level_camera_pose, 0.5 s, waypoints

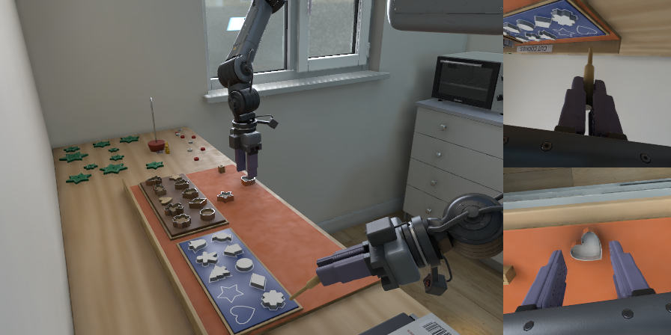R -27 448 1042, 0 100 0, 55 0 -83, 50. L 103 368 468, -87 46 19, -21 -1 -98, 11. Base. Camera 499, -1 39 92, 100 3 0
R493612511500600500555500417050 L526592367413546519479499402011 B500500500

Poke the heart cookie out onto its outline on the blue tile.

R493618511500600500555500417050 L526592367413546519479499402000
